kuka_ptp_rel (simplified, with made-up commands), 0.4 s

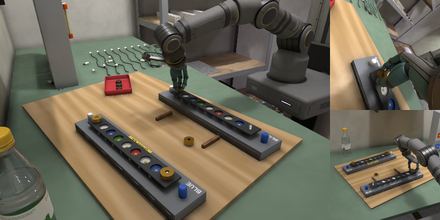R joints -13 57 -22 50 -6 103 139, 527 -47 71, 1 0 -100, -79 -61 0, 21, tips 12 21 105, 17 54 105, 3 55 105. Torso joints 462. Base. Camera 911 654 411, -38 -80 -47, -90 44 -3

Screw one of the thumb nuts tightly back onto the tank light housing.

PTP_REL {A1 -1.20, A2 -1.79, A3 -0.16, A4 3.08, A5 -1.44, A6 -2.35, A7 -2.08}
GRIP(19.8)
SET_thumb({thumb_x -2.5, thumb_y -13.4, thumb_z 3.8})
SET_index({index_x 0.6, index_y 8.6, index_z 2.6})
SET_middle({middle_x -0.5, middle_y 3.9, middle_z 1.5})
